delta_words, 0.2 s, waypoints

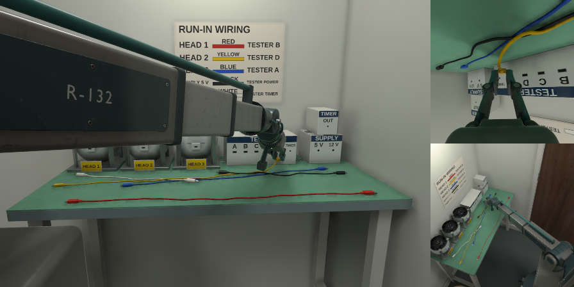R 212 253 936, 35 63 70, -87 -5 49, 15. Base. Camera 313, 0 22 98, 100 1 0

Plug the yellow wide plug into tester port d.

R left 10 down 1 away 10 ccw 12 tipright 2 close 15 B500500500
